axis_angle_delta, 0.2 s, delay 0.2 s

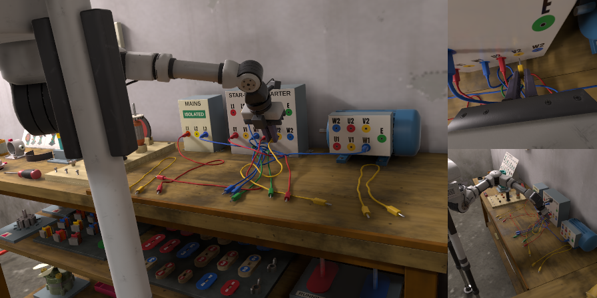R 772 -283 75, 49 -14 -86, -29 -96 -1, 10. Base. Camera -287 -426 343, 93 26 -26, 24 -97 -11

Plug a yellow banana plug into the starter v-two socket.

position: 1.1 -0.4 0.0; rotation: -0.69 0.01 -0.72 0.7; gripper: 0.0
base: 0.0 0.0 0.0
